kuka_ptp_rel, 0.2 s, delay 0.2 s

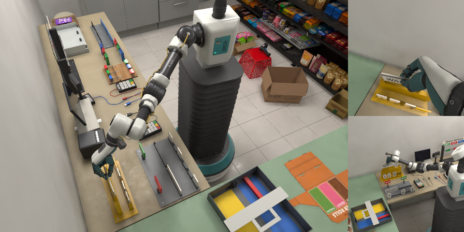R joints 51 43 55 4 -74 69, 544 -698 207, 38 2 -93, 5 -100 0, 0, tips 15 38 124, 25 52 126, 6 54 125, -10 42 56, -22 42 51. Torso joints 357. Base. Camera 1100 -596 1139, -63 20 -75, 31 95 0

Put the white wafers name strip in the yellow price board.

PTP_REL {A1 0.05, A2 -0.03, A3 -0.10, A4 -0.04, A5 0.05, A6 -0.02}
